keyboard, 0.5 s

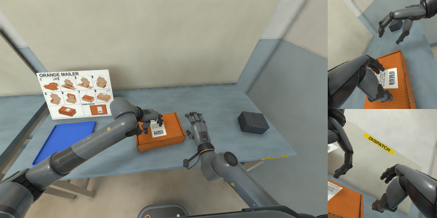R 122 483 347, -20 57 80, 0 -81 58, 67, tips 17 5 124, 27 89 125, 6 88 125, -16 87 121. L -56 507 343, 1 100 1, -76 2 -65, 66, tips 17 -5 124, 27 -87 125, 6 -90 125, -16 -90 122. Base. Camera 1495, 0 73 68, 100 0 0

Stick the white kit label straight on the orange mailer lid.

R> d41 r3 w33 z6 thumb 0 -1 0 ring 0 2 0 L> a101 r29 w28 e2 z6 ring 0 -1 0
